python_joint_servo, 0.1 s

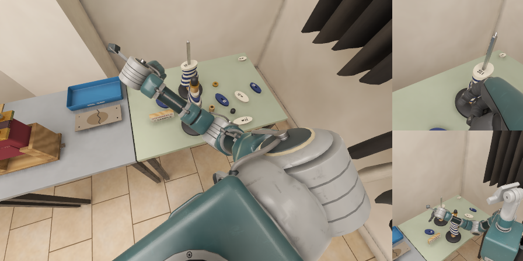R joints 30 13 -25 99 -16 -98 97, 631 -159 270, 46 16 -88, 32 -95 0, 48, tips 15 4 124, 15 90 125, 7 43 74, -10 41 65, -22 39 60. Torso joints 829. Base. Head -34 63. Camera 106 -38 770, 37 -25 -89, -57 -82 0
arm.servo_j([0.525, 0.220, -0.438, 1.728, -0.283, -1.705, 1.700])
arm.gripper.move(0.048)
arm.move_thumb(0.015, 0.004, 0.124)
arm.move_index(0.015, 0.090, 0.125)
arm.move_middle(0.007, 0.043, 0.074)
arm.move_ring(-0.010, 0.041, 0.065)
arm.move_little(-0.022, 0.039, 0.060)
torso.move(0.829)
base.move(0.000, 0.000, 0.000)
head.move(-0.601, 1.100)

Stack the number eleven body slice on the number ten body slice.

arm.servo_j([0.530, 0.222, -0.438, 1.733, -0.281, -1.711, 1.697])
arm.move_thumb(0.015, 0.003, 0.124)
arm.move_little(-0.021, 0.039, 0.060)
torso.move(0.806)
